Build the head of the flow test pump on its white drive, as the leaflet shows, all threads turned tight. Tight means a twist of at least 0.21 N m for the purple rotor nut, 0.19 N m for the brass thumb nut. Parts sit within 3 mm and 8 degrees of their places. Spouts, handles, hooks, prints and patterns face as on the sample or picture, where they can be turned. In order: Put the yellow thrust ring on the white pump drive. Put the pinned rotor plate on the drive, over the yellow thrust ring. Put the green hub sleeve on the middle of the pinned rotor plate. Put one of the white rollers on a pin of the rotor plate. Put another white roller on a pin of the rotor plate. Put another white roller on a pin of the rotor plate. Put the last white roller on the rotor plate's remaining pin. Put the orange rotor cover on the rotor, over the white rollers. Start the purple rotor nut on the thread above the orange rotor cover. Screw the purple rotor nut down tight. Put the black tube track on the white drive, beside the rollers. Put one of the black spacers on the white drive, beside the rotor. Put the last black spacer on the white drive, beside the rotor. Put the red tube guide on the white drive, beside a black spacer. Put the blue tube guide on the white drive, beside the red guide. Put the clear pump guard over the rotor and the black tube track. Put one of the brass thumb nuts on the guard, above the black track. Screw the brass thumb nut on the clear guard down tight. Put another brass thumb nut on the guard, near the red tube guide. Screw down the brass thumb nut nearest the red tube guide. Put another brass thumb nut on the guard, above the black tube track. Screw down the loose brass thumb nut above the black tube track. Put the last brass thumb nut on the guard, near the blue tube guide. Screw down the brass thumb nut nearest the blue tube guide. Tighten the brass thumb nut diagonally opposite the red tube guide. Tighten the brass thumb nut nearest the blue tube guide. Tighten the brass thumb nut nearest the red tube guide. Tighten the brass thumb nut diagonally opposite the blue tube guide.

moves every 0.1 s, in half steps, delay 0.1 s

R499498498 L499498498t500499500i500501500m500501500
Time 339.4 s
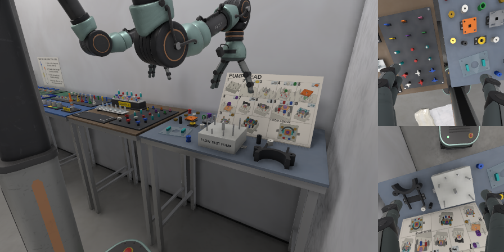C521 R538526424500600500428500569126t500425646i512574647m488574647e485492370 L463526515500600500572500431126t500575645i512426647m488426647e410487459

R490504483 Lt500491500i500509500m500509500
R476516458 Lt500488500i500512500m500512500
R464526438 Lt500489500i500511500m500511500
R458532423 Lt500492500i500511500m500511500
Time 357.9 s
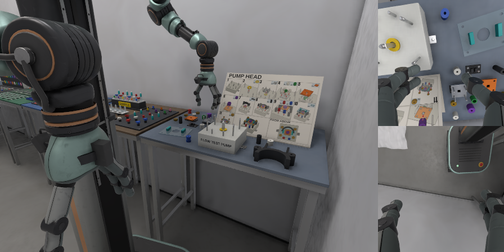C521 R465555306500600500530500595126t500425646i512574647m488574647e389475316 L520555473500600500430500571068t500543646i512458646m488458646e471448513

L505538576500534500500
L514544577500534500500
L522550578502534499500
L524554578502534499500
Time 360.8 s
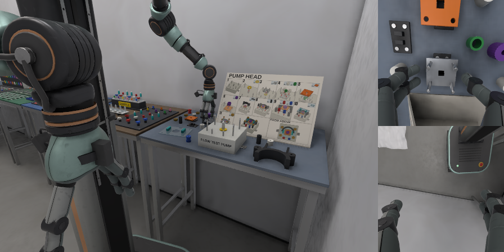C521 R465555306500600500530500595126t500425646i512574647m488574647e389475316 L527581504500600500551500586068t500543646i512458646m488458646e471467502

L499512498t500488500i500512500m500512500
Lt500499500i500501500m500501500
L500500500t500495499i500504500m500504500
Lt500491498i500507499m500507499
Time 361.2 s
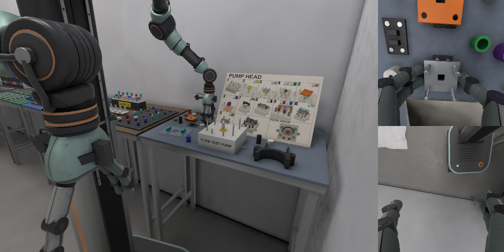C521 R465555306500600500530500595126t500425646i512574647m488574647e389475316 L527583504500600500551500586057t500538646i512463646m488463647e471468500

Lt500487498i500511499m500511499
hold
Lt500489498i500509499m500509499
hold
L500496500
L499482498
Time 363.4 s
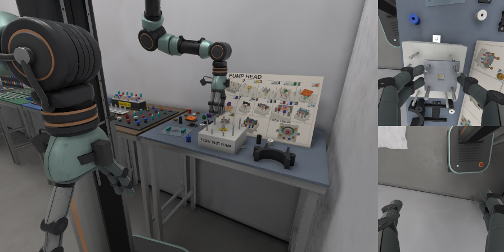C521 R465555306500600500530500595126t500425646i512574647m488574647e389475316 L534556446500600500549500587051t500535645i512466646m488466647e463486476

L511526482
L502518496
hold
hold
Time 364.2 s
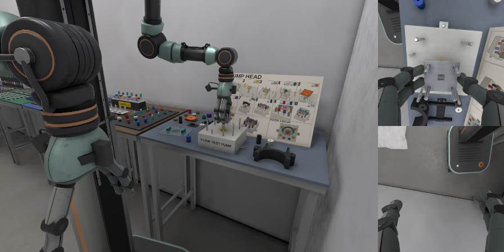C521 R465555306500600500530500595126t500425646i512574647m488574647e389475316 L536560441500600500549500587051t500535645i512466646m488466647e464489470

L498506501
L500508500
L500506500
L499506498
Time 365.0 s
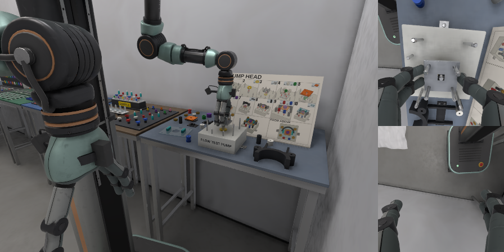C521 R465555306500600500530500595126t500425646i512574647m488574647e389475316 L536564442500600500549500587051t500535645i512466646m488466647e464489469

L500500500
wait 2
L498510501
L498522501
L498526501
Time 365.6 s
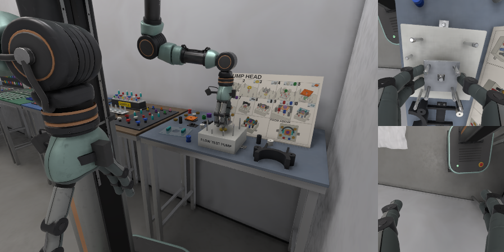C521 R465555306500600500530500595126t500425646i512574647m488574647e389475316 L536566442500600500549500587051t500535645i512466646m488466647e464490468

L498524501t500491499i500506499m500506499
L500514500t500497500i500502500m500502500
L500504500t500501500i500499500m500499500
L498500501t500502500i500498500m500498500
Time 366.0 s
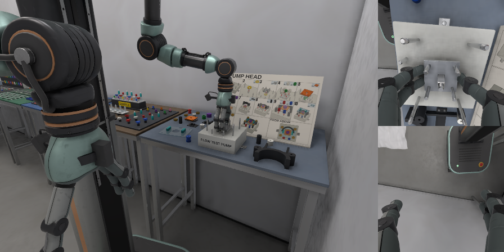C521 R465555306500600500530500595126t500425646i512574647m488574647e389475316 L536570442500600500549500587053t500535646i512466647m488466647e464490466

Lt500503500i500497500m500497500
Lt500504500i500496500m500496500
Lm500496500
L500496500m500496500
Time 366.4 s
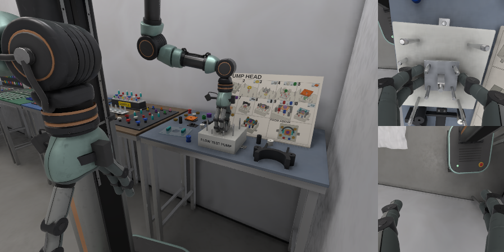C521 R465555306500600500530500595126t500425646i512574647m488574647e389475316 L536570442500600500549500587060t500539645i512462647m488463647e464490467

L500482500m500498500
L500462500500498500500
L499436505500496500500
L497420515500494500500t500496500i500504500m500504500
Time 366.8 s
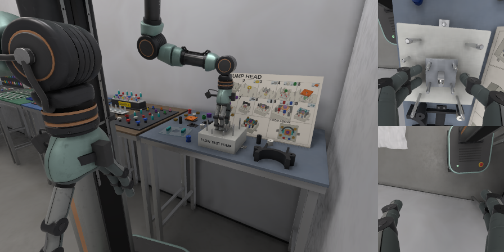C521 R465555306500600500530500595126t500425646i512574647m488574647e389475316 L536564442500600500548500588062t500540645i512461647m488460647e464489471

L493432543500484500500t500488500i500512500m500512500
L488456571500472500500t500488500i500512500m500512500
L484478585498466501500t500488500i500512500m500512500
L484492585498466501500t500497499i500502499m500502499
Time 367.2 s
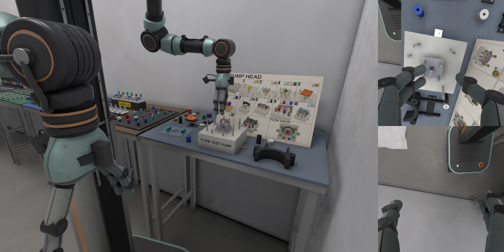C521 R465555306500600500530500595126t500425646i512574647m488574647e389475316 L534551453500600500535500594042t500530646i512471647m488470647e467474494

L485498587500464500500t500494499i500505499m500505499
L486500584500464500500t500499500i500501500m500501500
L484504585500464500500t500495500i500504500m500504500
L485510587500464500500t500499501i500502501m500502501
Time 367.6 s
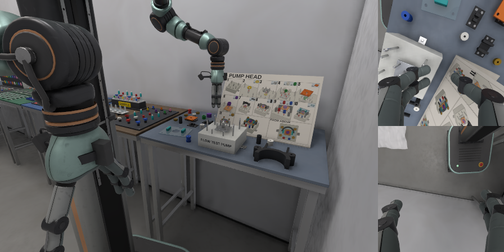C521 R465555306500600500530500595126t500425646i512574647m488574647e389475316 L531551472500600500509500600032t500525645i512476646m488475646e477449513

L486518584500466500500t500498500i500502500m500502500
L487524586500466500500t500493498i500505499m500505499
L485532587500464500500t500501500i500501500m500501500
L484538585500464500500i500499500
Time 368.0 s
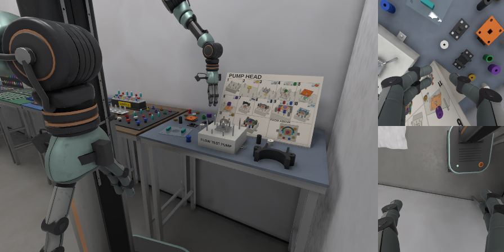C521 R465555306500600500530500595126t500425646i512574647m488574647e389475316 L527556490500600500482500598024t500520644i512479646m488479646e484436517

L483544583502466499500t500504501
L483546583502466499500
L483546583500466500500
L485544582500468500500
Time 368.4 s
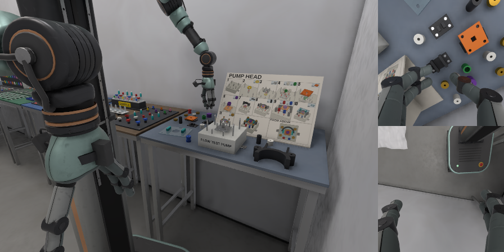C521 R465555306500600500530500595126t500425646i512574647m488574647e389475316 L524566509500600500457500590028t500523645i512478646m488478647e476445515

L488538567502472499500
L491530552502478499500
L494514526
L498502508501496502500
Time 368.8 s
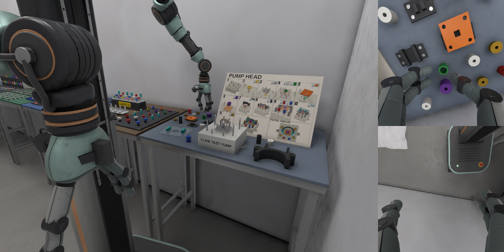C521 R465555306500600500530500595126t500425646i512574647m488574647e389475316 L521574523500600499441501581029t500523645i512477646m488478647e474453511

hold
hold
L501508497502502499500
L501520497
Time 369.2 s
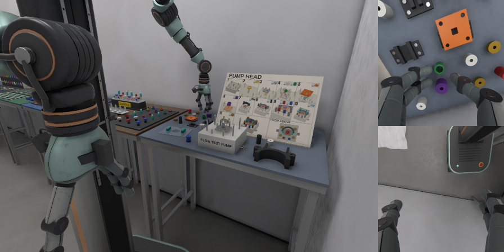C521 R465555306500600500530500595126t500425646i512574647m488574647e389475316 L521574523500600500440500580029t500523645i512477646m488478647e474454510

L501526497
L501528497
L502526499
L500520500t500496500i500504500m500504500
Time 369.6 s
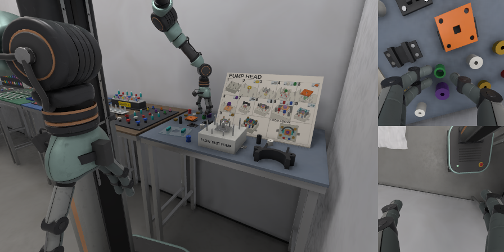C521 R465555306500600500530500595126t500425646i512574647m488574647e389475316 L521580523500600500441500580029t500523645i512477646m488478647e473462506

L499512498t500489500i500511500m500511500
L499504498t500496500i500502500m500502500
L499500498t500496499i500503499m500504499
Lt500494497i500505498m500505498
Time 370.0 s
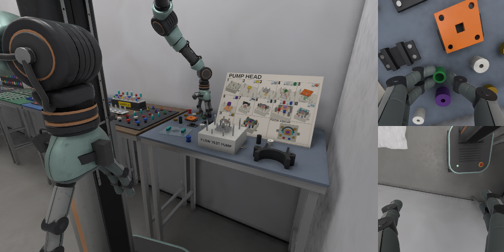C521 R465555306500600500530500595126t500425646i512574647m488574647e389475316 L522583523500600500441500581017t500517645i512483647m488483647e474464504

Lt500491497i500507498m500508498
hold
hold
Lt500494498
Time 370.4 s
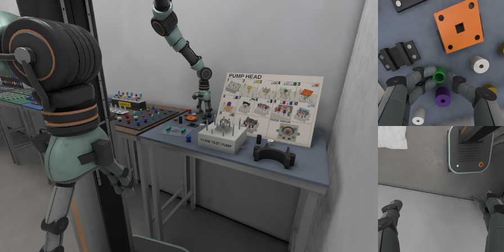C521 R465555306500600500530500595126t500425646i512574647m488574647e389475316 L522583523500600500441500581013t500515645i512484646m488486646e474464504

L499494498i500506498
L499480494502496499500m500505498
L500466484502492499500
L499464462500480500500
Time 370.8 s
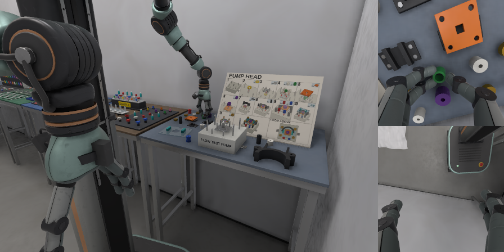C521 R465555306500600500530500595126t500425646i512574647m488574647e389475316 L521580522500600501439499579013t500515645i512484646m488486646e473460507

L496466440498468501500
L497468430500464500500
L498468429500464500500
L497470430499464498500
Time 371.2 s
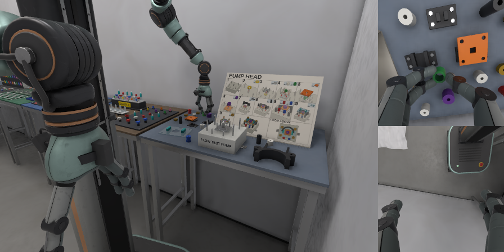C521 R465555306500600500530500595126t500425646i512574647m488574647e389475316 L521573510500600501423499564013t500515645i512484646m488486646e471452511

L497468430499462498500
L497468430498462501500
L498470432498462501500
L498470432500462500500
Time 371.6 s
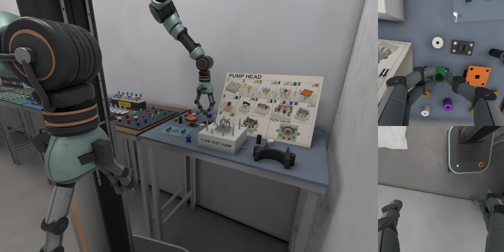C521 R465555306500600500530500595126t500425646i512574647m488574647e389475316 L521567495500600501409500541013t500515645i512484646m488486646e471449513

L495470431500462500500
L495470431498464501500
L498470432498464501500
L499470431500462500500
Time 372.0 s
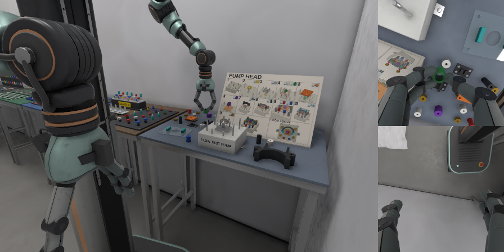C521 R465555306500600500530500595126t500425646i512574647m488574647e389475316 L520561480500600500401500514013t500515645i512484646m488486646e469451512

L499470431500462500500
L503474434500464500500
L509476432500462500500
L517482433498464501500
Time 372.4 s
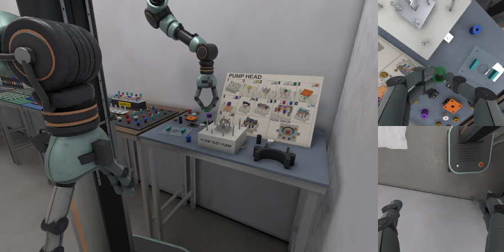C521 R465555306500600500530500595126t500425646i512574647m488574647e389475316 L521555466500600501401500486013t500515645i512484646m488486646e464461505

L523486436498464501500
L531492438500464500500
L538496439500464500500
L546500439500464500500
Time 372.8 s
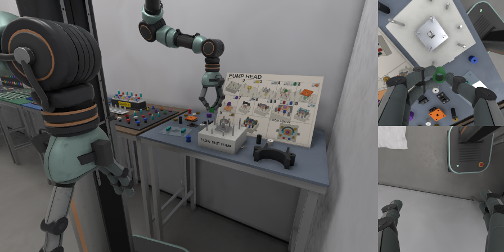C521 R465555306500600500530500595126t500425646i512574647m488574647e389475316 L527552452500600500409500459013t500515645i512484646m488486646e461477488

L546504444500466500500
L533516460500476500500
L516526479500488500500
L503520494
